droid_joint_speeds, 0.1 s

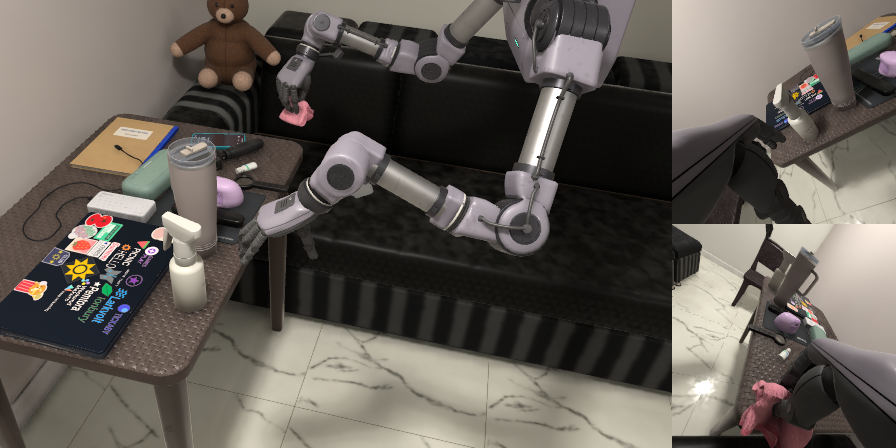R joints 23 16 85 46 -87 -53, 553 -291 838, 0 0 -100, 56 83 0, 5, tips 12 33 125, 21 52 126, 5 53 127, -11 49 123, -28 48 109. L joints 8 35 109 31 -77 11, 513 424 921, 0 0 -100, -100 0 0, 96, tips 15 12 123, 26 -105 124, 5 -106 125, -16 -106 122, -40 -102 103. Torso joints 464. Base. Camera 409 1306 1665, 1 -79 -61, -100 -5 6

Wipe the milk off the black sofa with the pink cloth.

[-0.41, 0.60, 0.18, 0.38, 0.49, 0.41, 1.00, 0.000, 0.000, 0.000, 0.000, 0.000, 0.000, 0.000, 0.000, 0.000, 0.000, 0.000, 0.000, 0.000, 0.000, 0.000, 0.00, 0.00, 0.00, 0.00, 0.00, 0.00, 0.00, 0.000, 0.000, 0.000, 0.000, 0.000, 0.000, 0.000, 0.000, 0.000, 0.000, 0.000, 0.000, 0.000, 0.000, 0.000, 0.000, 0.000, 0.000, 0.00]
